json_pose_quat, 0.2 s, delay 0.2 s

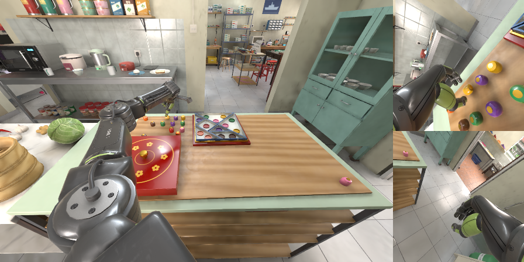R 289 -445 230, 0 0 -100, 97 -25 0, 15, tips 15 32 125, 21 62 125, 4 62 125, -12 62 122, -27 64 109. L 468 721 60, -29 28 -92, -69 -72 0, 37, tips 15 -21 124, 24 -73 125, 6 -73 125, -10 -40 66, -21 -39 60. Base. Head 46 37. Camera 80 63 477, 56 57 -60, 71 -70 0
{"right": {"position": [0.289, -0.445, 0.230], "rotation": [0.001, -0.792, -0.611, 0.001], "gripper": 0.015, "thumb": [0.015, 0.032, 0.125], "index": [0.021, 0.062, 0.125], "middle": [0.004, 0.062, 0.125], "ring": [-0.012, 0.062, 0.122], "little": [-0.027, 0.064, 0.109]}, "left": {"position": [0.468, 0.721, 0.060], "rotation": [0.077, -0.909, 0.364, 0.188], "gripper": 0.037, "thumb": [0.015, -0.021, 0.124], "index": [0.024, -0.073, 0.125], "middle": [0.006, -0.073, 0.125], "ring": [-0.010, -0.040, 0.066], "little": [-0.021, -0.039, 0.060]}, "base": [0.000, 0.000, 0.000], "head": [0.795, 0.649]}

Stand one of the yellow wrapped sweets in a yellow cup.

{"right": {"position": [0.289, -0.445, 0.229], "rotation": [0.002, -0.792, -0.611, 0.001], "middle": [0.004, 0.061, 0.126], "ring": [-0.013, 0.062, 0.122], "little": [-0.027, 0.064, 0.110]}, "left": {"position": [0.468, 0.720, 0.043], "rotation": [0.116, -0.881, 0.367, 0.274], "gripper": 0.035, "thumb": [0.015, -0.023, 0.124], "index": [0.024, -0.071, 0.125], "middle": [0.006, -0.071, 0.125], "ring": [-0.010, -0.040, 0.065], "little": [-0.021, -0.039, 0.059]}}
